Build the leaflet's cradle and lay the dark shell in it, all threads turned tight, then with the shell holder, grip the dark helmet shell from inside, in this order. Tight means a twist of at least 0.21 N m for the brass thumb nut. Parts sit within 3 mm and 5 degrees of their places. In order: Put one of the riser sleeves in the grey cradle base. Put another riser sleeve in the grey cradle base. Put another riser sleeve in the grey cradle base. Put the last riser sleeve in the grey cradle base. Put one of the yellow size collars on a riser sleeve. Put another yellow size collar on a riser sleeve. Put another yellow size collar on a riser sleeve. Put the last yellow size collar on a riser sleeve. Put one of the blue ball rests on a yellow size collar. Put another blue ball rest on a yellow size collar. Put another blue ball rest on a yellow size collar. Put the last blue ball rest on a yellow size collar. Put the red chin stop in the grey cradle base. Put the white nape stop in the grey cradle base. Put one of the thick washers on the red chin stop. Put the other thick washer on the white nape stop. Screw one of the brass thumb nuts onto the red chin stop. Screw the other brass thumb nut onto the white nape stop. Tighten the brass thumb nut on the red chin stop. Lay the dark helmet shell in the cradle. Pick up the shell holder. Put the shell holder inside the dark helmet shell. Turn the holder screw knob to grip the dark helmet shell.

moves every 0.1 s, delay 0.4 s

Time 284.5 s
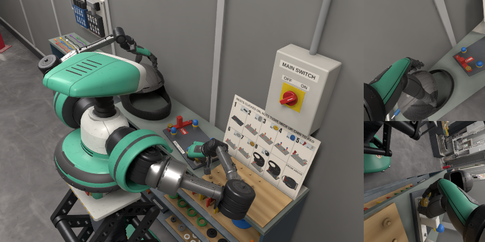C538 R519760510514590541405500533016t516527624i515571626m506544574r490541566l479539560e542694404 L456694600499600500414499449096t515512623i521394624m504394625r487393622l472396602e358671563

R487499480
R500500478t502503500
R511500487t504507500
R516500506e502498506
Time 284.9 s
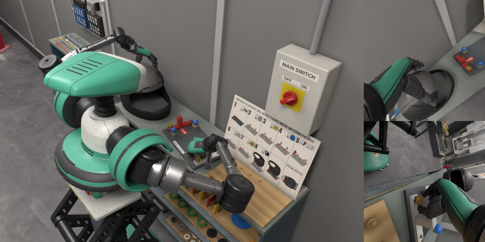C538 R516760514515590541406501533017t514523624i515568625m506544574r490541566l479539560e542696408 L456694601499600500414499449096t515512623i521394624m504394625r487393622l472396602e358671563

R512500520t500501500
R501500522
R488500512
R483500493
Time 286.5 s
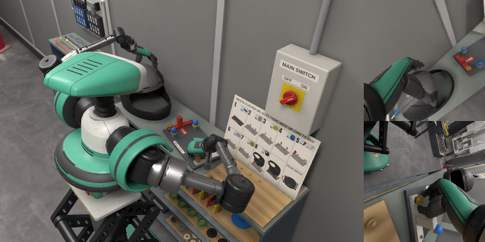C538 R516760514515590541406501533017t514523625i515568625m506544574r490541566l479539560e543695409 L456694601499600500414499449096t515512623i521394624m504394625r487393622l472396602e358671563

R511501520t501501500
R500500521
R488500512t500499500
R484500494
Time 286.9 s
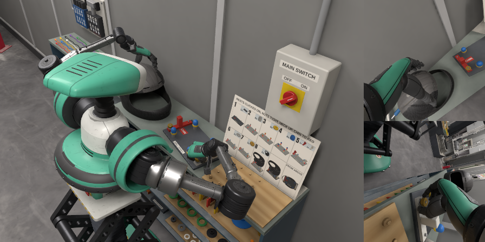C538 R519760509514590541405500533015t515527624i515570626m506544574r490541566l479539560e542694404 L456694600499600500414499449096t515512623i521394624m504394625r487393622l472396602e358671563

R488499481e499494484
R498499485
R506499498t504507499
R508500505t503507499
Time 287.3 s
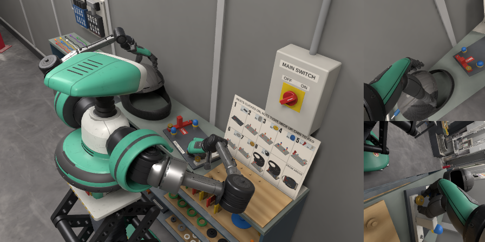C538 R516761514515590541406501533017t513523625i515568625m506544574r490541566l479539560e542696409 L456694601499600500414499449096t515512623i521394624m504394625r487393622l472396602e358671563

Rt502505500
hold
hold
Rt500502500
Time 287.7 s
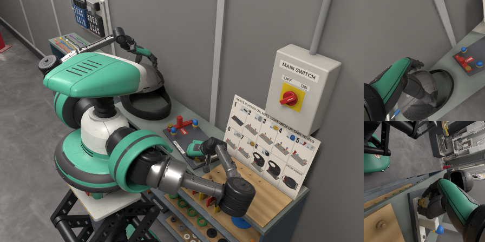C538 R517760511515590541406500533015t515525624i515568625m506544574r490541566l479539560e542695406 L456694600499600500414499449096t515512623i521394624m504394625r487393622l472396602e358671563

hold
R500499496
R503499489
R506499493t500501499
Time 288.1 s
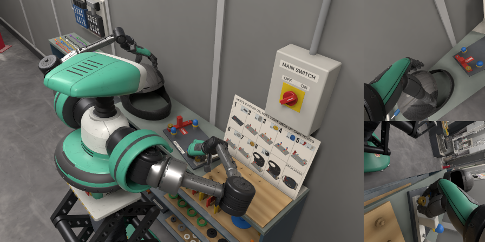C538 R518760512515590541406501533014t516527625i515568625m506544574r490541566l479539560e542695406 L456694600499600500414499449096t515512623i521394624m504394625r487393622l472396602e358671563

R509500509t499499500
R504500520t499498500
R494500518
R485500503
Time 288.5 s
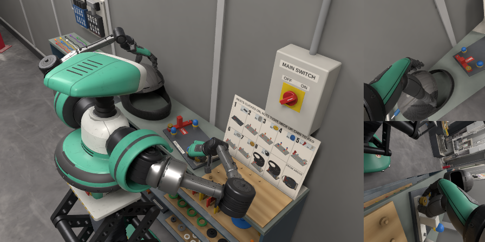C538 R519760509515590541406500533014t516528624i515571626m506544574r490541566l479539560e542694404 L456694600499600500414499449096t515512623i521394624m504394625r487393622l472396602e358671563

R485499485t500499500
R494499478e498493481
R506500481t504505499
R514500497t504507499
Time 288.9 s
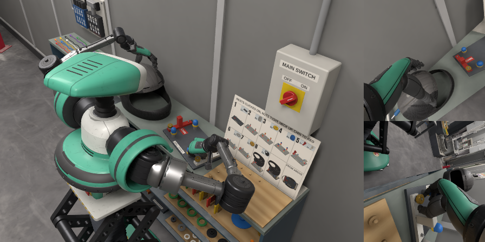C538 R517760515515590541406501533015t514525625i515568625m506544574r490541566l479539560e542696409 L456694601499600500414499449096t515512623i521394624m504394625r487393622l472396602e358671563

R515500515t501502500
R506500522i500499500
R494500518t499499500
R485499502
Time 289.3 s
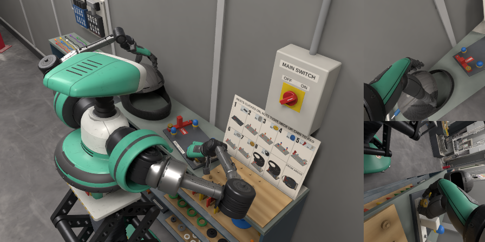C538 R519760509515590541406500533015t516526624i515570626m506544574r490541566l479539560e542694404 L456694600499600500414499449096t515512623i521394624m504394625r487393622l472396602e358671563

R485499485
R494499478
R506500481t504504500
R513500496t504507500e501496497
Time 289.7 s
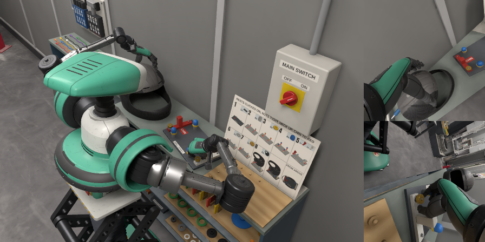C538 R517760515515590541406500533016t514525624i515568625m506544574r490541566l479539560e542695409 L456694601499600500414499449096t515512623i521394624m504394625r487393622l472396602e358671563

R515500514t501503500
R506500522t500501500
R494499518t499499500
R485500503i500497500
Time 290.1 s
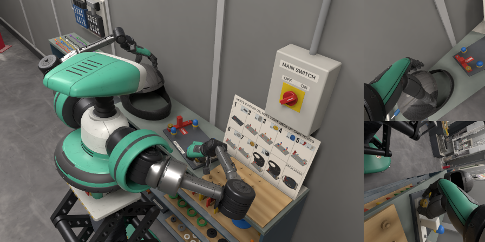C538 R518760508515590541406500533016t515525624i515569626m506544574r490541566l479539560e542694404 L456694600499600500414499449096t515512623i521394624m504394625r487393622l472396602e358671563

R485499485i500499500
R494500477
R506500481t504504500
R514499497t504507499
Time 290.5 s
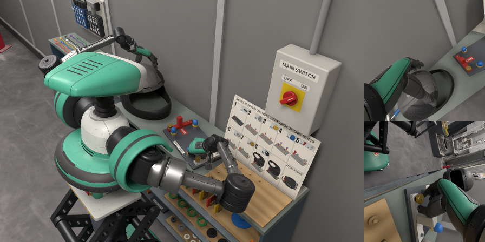C538 R517760515515590541406501533015t514525625i516568626m506544574r490541566l479539560e543695409 L456694601499600500414499449096t515512623i521394624m504394625r487393622l472396602e358671563

R515499515t502503500
R506500522t500501500
R494500518i499496499e503500518
R485500502t499499500
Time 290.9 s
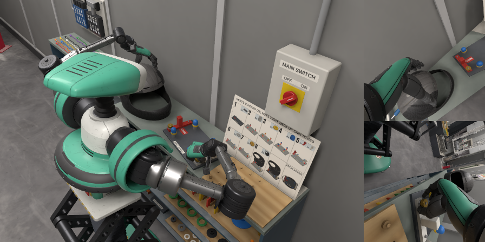C538 R518760508515590541406500533016t515525625i516569626m506544574r490541566l479539560e542694403 L456694600499600500414499449096t515512623i521394624m504394625r487393622l472396602e358671563

R485499485t500499500
R494500478
R505500482t504504499
R513499496t504506499
